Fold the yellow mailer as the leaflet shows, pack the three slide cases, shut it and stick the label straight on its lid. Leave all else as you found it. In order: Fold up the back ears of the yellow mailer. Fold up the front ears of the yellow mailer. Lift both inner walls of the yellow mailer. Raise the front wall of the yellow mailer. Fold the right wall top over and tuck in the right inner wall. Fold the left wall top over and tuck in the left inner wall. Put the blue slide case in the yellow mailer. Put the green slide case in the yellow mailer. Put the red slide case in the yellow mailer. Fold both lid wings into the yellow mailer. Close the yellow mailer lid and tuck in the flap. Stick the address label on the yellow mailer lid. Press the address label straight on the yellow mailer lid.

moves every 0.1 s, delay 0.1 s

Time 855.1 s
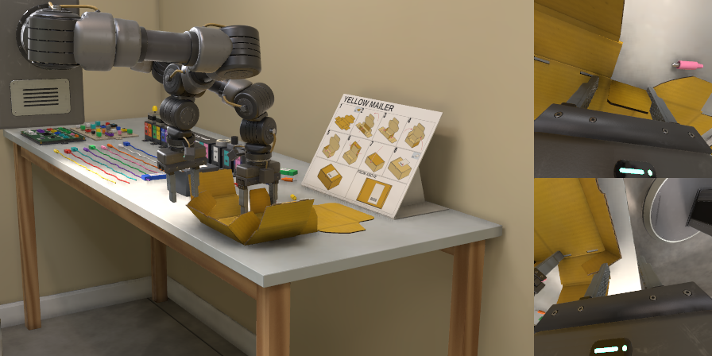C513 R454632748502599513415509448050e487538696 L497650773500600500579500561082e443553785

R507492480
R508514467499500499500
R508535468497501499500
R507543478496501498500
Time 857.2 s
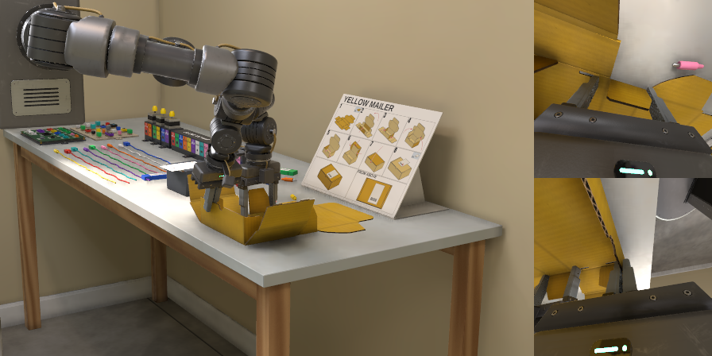C513 R467639743480592534415501447002e493549664 L497650772500600500579500561081e443553785

L498486507495510508500
L499477506494508508500
L498476502495503506500
L494483499e503485513
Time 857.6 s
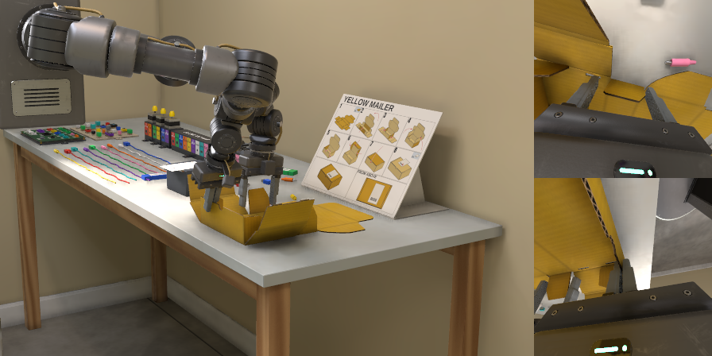C513 R467639743480592534415501447002e493549664 L496642774490599494584512553082e444551779

L490489497e501483530
L489489494499500498500e497484544
L486487490498500496500
L483486487497500495500
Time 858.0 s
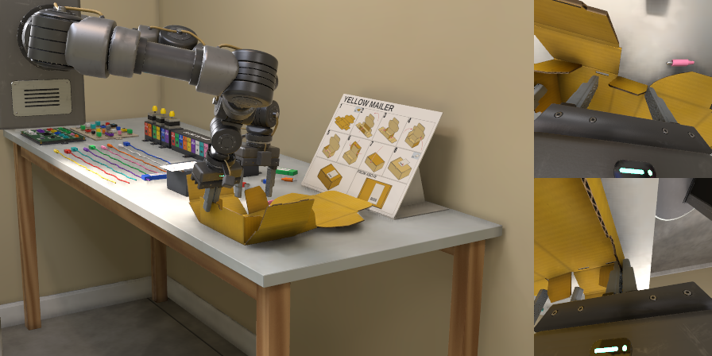C513 R467639743478592534416500446002e493549664 L492637773493599493584510553082e444544795

L479488485497500495500
L477493483496500495500
L475497482496500496500
L473503482496500496500
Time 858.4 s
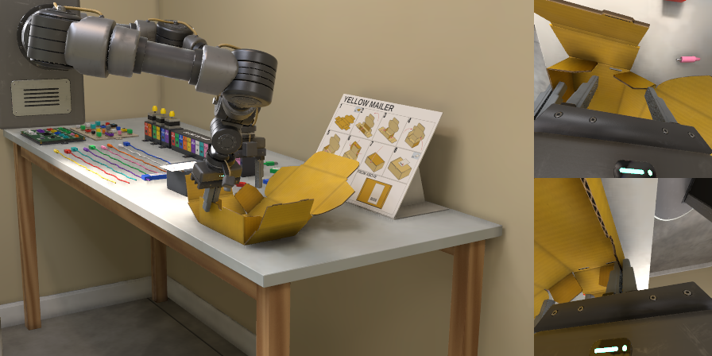C513 R467639743478592534416500446002e493550664 L485632767503599490585503553082e440542810

L472509482496500496500
L475515483495500497500
R501504501500502500528 L480518487496500499488
R502504501 L491516494497500501500
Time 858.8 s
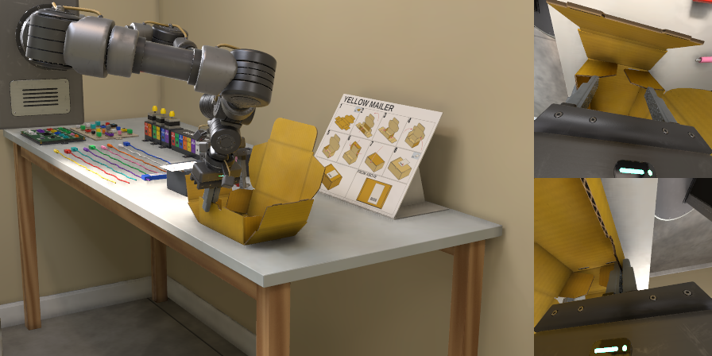C513 R466639743479592534415501447007e493550664 L475633761511598487585497552081e436546817

R503503501500500501500 L500514500
R503499501
R503495499500500500510 L502511502500499501485
R504489496e503487495
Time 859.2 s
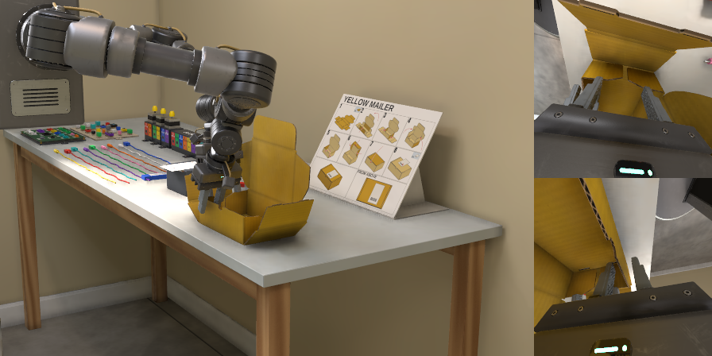C513 R467639743479591535415500447040e493550664 L475634760510598485585499552056e436547818

R508480492500499498510
R517466482501490490500
R528457471503480481500
R539458461502472475500
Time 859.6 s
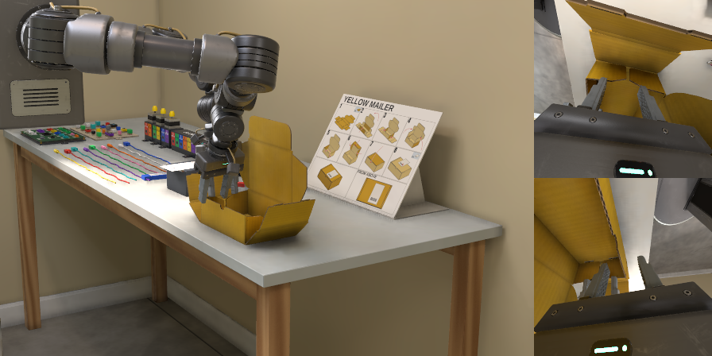C513 R473626735487593534424513436050e495537657 L475634760509598484585501552055e436547818

R546470456498470474500
R551481454495470475500e497466467
R554488453493470476500
R556491452492470476500
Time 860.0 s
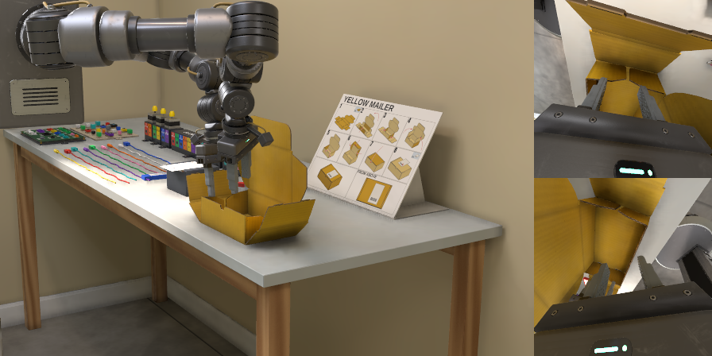C513 R492616717508595529465530411050e494523642 L475634760509598484585501553055e436547817

R556492452492470476500
R556491452492470476500
R556492455492470476500e486494458
R555504463491469475500
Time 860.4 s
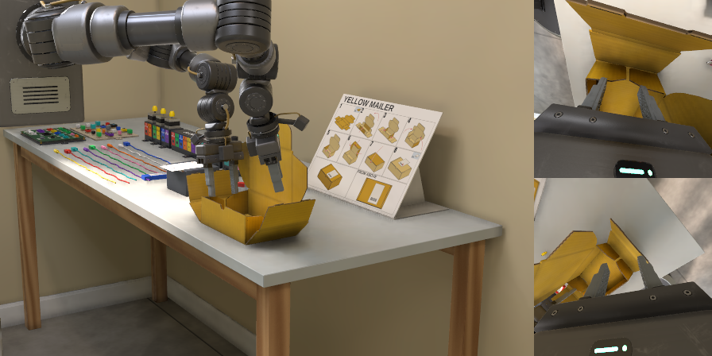C513 R514612697528592526515523404050e490520624 L475634760509598484585501553055e436547817

R553517473491470475500
R543531490492476479500
R530536503494483485500
R515526508496491491500
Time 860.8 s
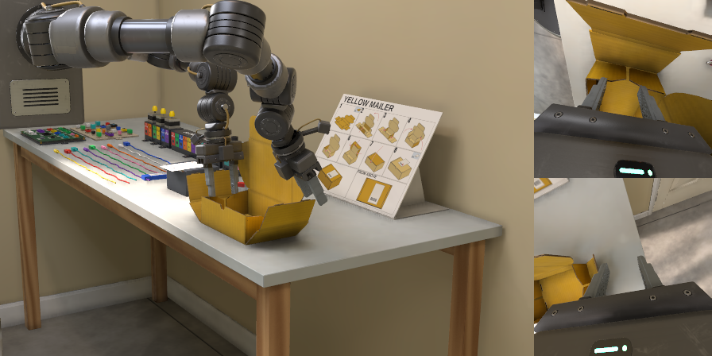C513 R531621690545585529550503414050e488528619 L475634760509598485585501553055e436547818

hold
hold
R500502502
hold
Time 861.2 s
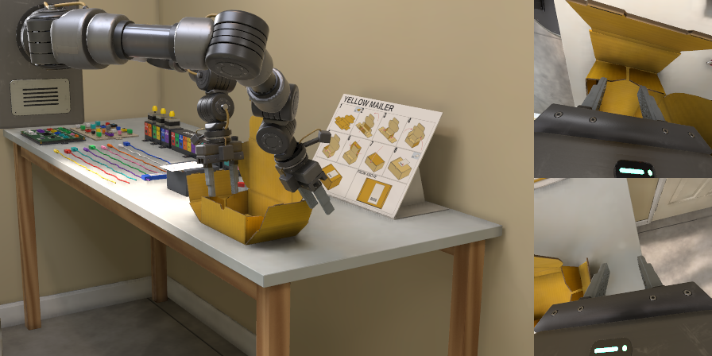C513 R532624691547583529553500415050e489530620 L475634760509598484585501553055e436547817

hold
hold
R503502502
R503502503
hold
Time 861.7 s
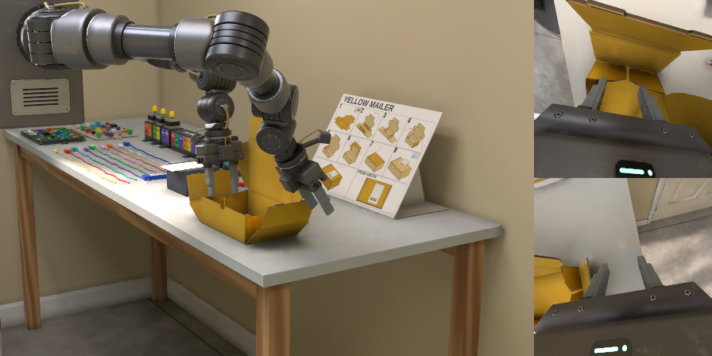C513 R533624692547583529553500415050e489531621 L475634760509598484585501553055e436547817

hold
hold
R497502513500499500500
R492502524500498500500
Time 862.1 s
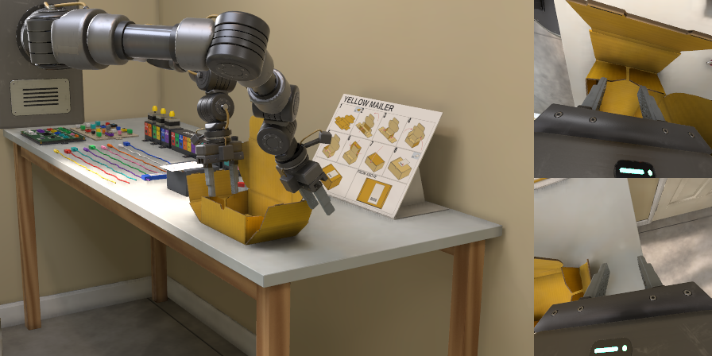C513 R533624692547583529553500415050e489531622 L475634760509598484585501553055e436547818

R488501529
R487500526
R485501526
R483502529500500501500
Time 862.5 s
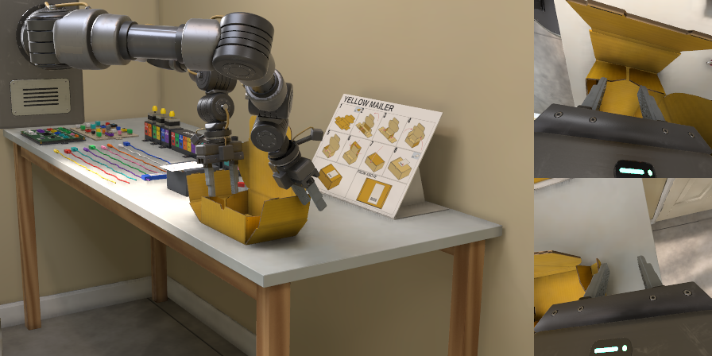C513 R527624703547583530554500416050e492531630 L475634760509598484585501553055e436547817

R480504534
R477506539
R478510537
R481514533500500500503e505507538
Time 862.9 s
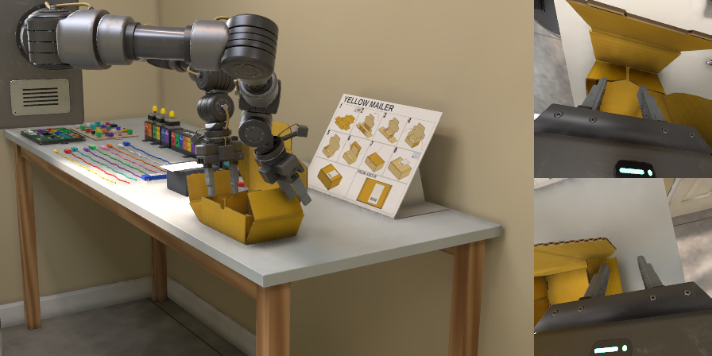C513 R519625716546583530554500416050e495534644 L475634760509598484585501553055e436547817

R486518524e502510531
R491520517499500500497e501513523
R495523510
R498525506499500501481
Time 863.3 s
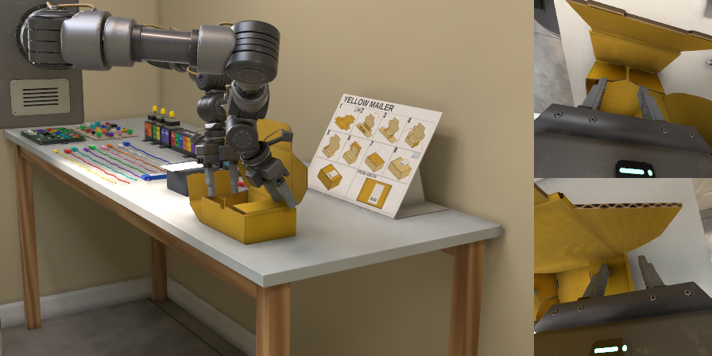C513 R513631725547583530554500416050e495538654 L475634760509598484585501553055e436547818

R501525501
R503525498500500501485
R504521496
R502517497500499501490
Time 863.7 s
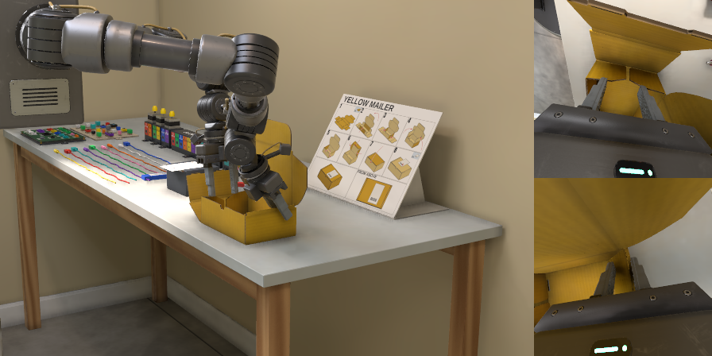C513 R513640725547583530554500416021e495544654 L475634760509598485585501553055e436547818

R504514496499500500488
R503513498498500500500
R502512499
R502513499498500501500 L502510502501500500500
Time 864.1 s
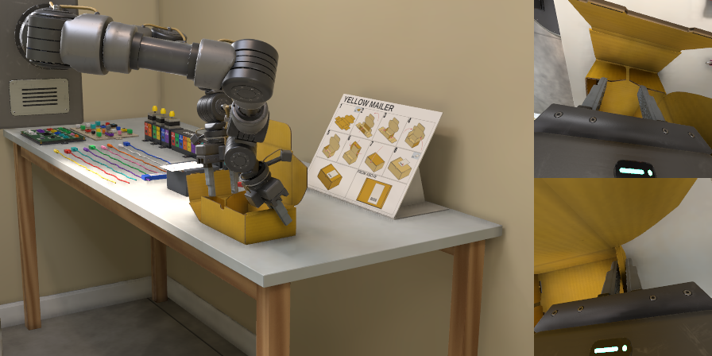C513 R514641724548583530554499416011e494545653 L475634760509598485585500553055e436547818

hold
R502510500499501501497
hold
hold
